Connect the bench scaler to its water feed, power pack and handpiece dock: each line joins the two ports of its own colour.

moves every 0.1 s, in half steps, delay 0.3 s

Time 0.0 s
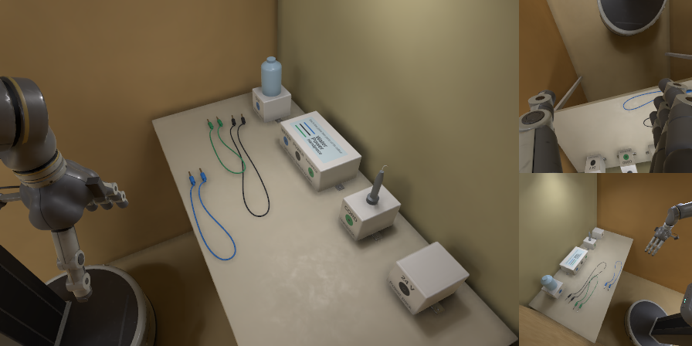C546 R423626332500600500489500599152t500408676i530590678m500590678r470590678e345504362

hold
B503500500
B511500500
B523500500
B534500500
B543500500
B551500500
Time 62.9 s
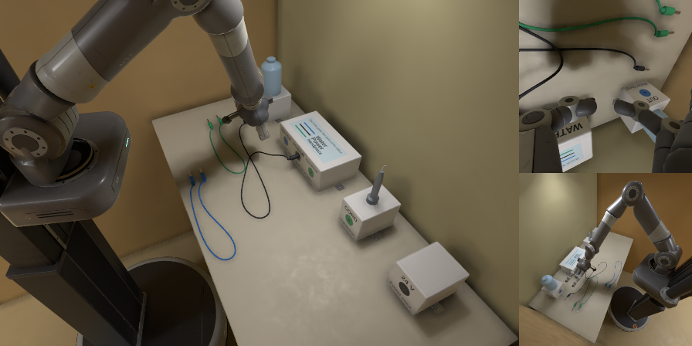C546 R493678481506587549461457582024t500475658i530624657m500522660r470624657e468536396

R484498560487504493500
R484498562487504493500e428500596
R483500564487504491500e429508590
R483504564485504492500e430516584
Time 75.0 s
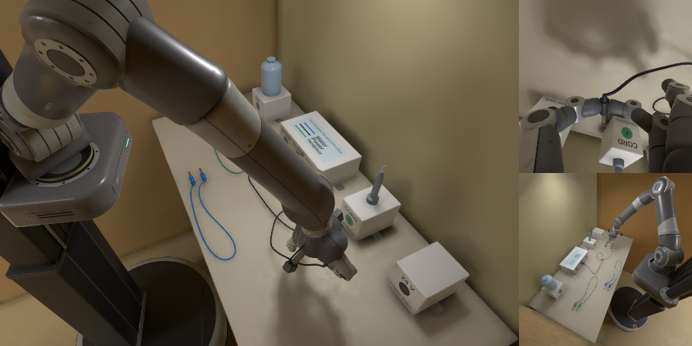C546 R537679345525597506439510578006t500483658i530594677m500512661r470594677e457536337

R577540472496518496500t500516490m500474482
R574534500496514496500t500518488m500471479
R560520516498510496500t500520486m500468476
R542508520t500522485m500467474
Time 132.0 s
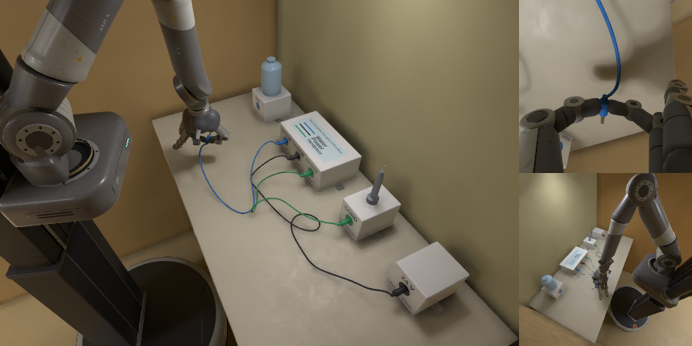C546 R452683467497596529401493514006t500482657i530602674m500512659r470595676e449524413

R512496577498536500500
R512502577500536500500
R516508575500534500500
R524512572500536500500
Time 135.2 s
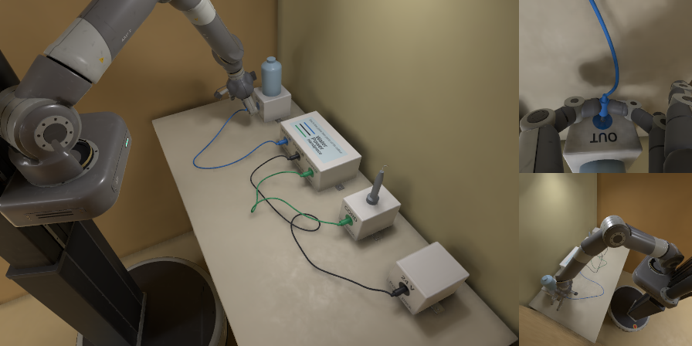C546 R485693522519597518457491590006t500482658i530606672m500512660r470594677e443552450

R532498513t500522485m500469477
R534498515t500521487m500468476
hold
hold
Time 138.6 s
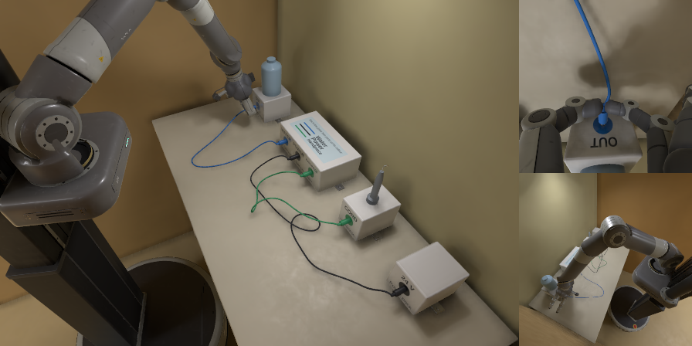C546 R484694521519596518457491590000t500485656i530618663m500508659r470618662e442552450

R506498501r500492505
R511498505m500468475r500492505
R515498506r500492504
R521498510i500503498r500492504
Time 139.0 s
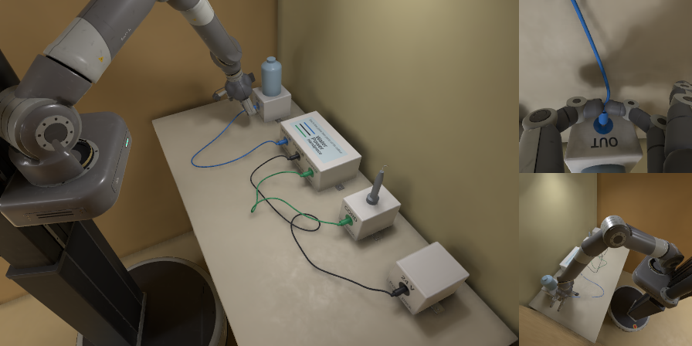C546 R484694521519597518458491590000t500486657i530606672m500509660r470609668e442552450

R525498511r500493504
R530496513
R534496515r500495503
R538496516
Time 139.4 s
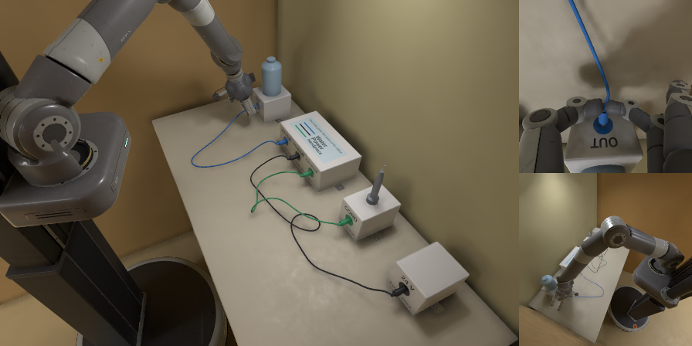C546 R484694521519597518458492590000t500486656i530604673m500509659r470600673e443553450

R527498511
R527496511
R523496510
R517496504
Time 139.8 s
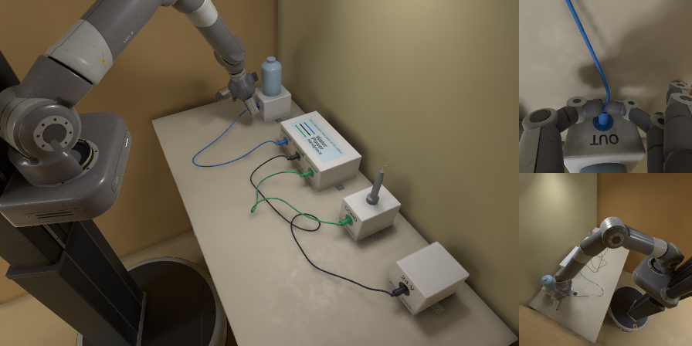C546 R486694522519597518458492590000t500486656i530604673m500509659r470595676e444554450

R508496501
R500496498
R498498496
hold
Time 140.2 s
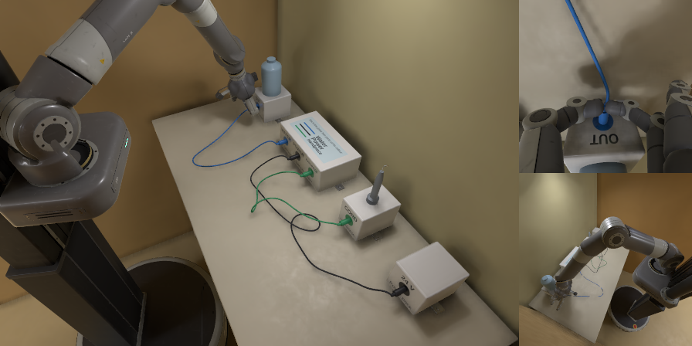C546 R486694522519596518458491590000t500486656i530604673m500509659r470595676e444554450

hold
R502498498i500505497m500468475
Rt500513491m500477483r500508496
Rt500500499i500513491m500497495r500517491
R500498498t500491502i500517487m500512500r500527483
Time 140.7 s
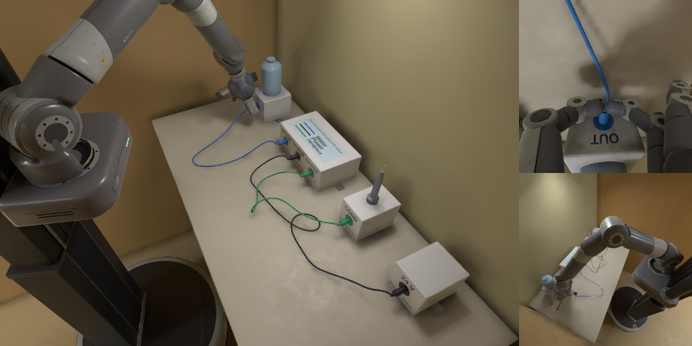C546 R486694522519596518458491590000t500486657i530604673m500509660r470595676e444553450

Rt500489502m500514500r500522484
R496498496t500489502m500513500r500512490
R489490493t500495500i500505496m500507500r500505496
R481478490m500501501
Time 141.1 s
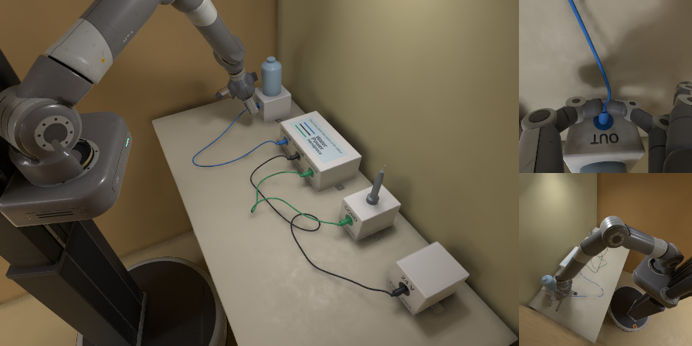C546 R486693522519596518457491590010t500482657i530618663m500515659r470616664e444553450

R464462482
R449450475t500501500i500502498r500504496
R437442473m500499500
R432440469r500503497
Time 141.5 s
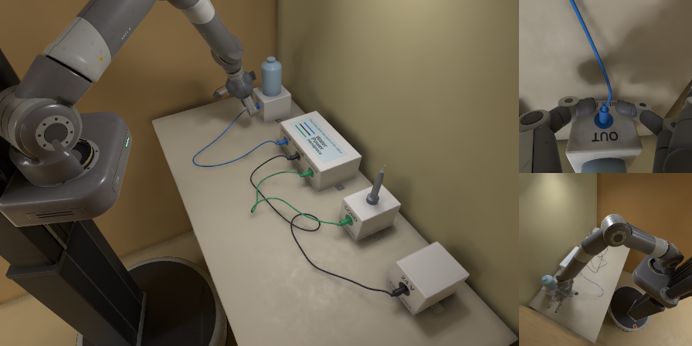C546 R484691521519596518457491590026t500475658i530623658m500524660r470621660e442550449

R435446471r500503497
R445456476
R460468482
R473478489
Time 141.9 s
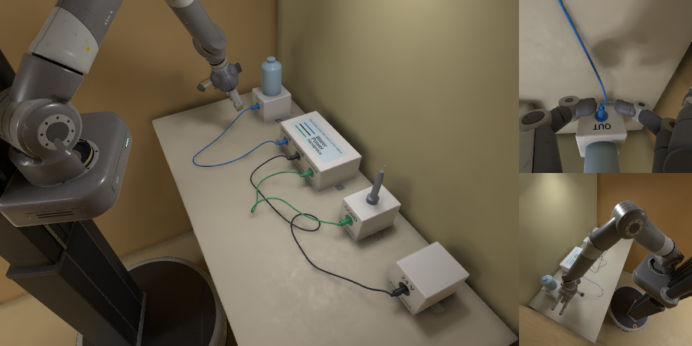C546 R471679515519596519457491590024t500475658i530623659m500523660r470621660e432535445

R485490496r500503497
R496498498
R500500500
Rr500503497
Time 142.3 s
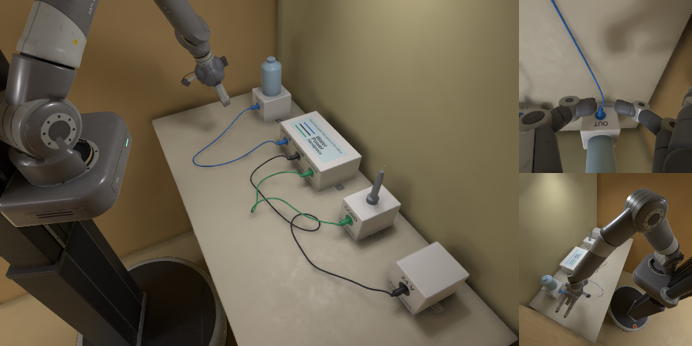C546 R461671510519596519457491590024t500476658i530623659m500523660r470621660e425527440

hold
Rr500503497
Rr500503497
Rr500503497
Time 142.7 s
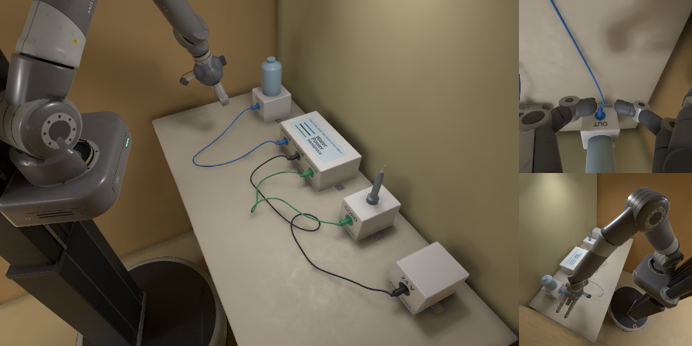C546 R461671510519596518457491590024t500476658i530623659m500523660r470619662e425527440

Rr500503497
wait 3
Rr500506495
hold
hold
Rr500505496
Rr500505496
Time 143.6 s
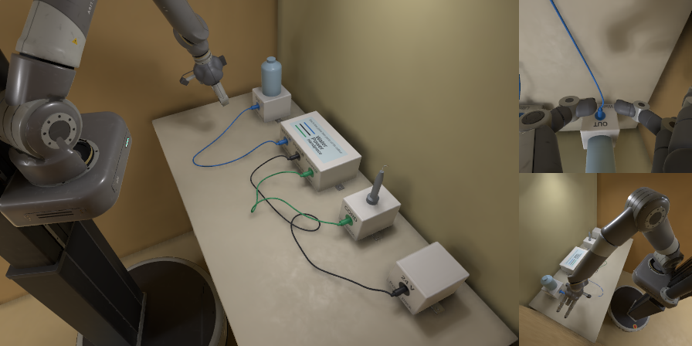C546 R461671510519596518457491590024t500476658i530623659m500523660r470617664e425527440

Rr500505496
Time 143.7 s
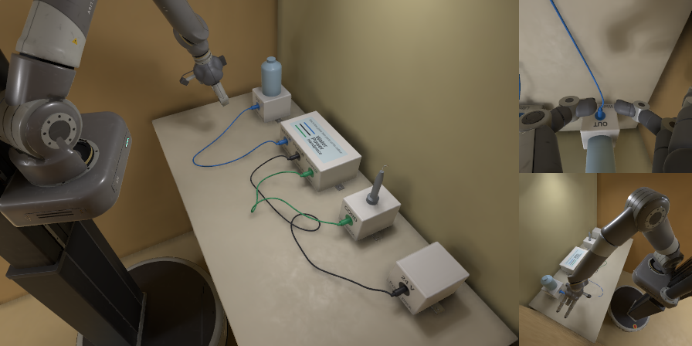C546 R461671510519596518457491590024t500476658i530623659m500523660r470618663e425527440

Rr500504496
hold
Rr500503497
Rr500505496
Rr500503497
Rr500502498
done
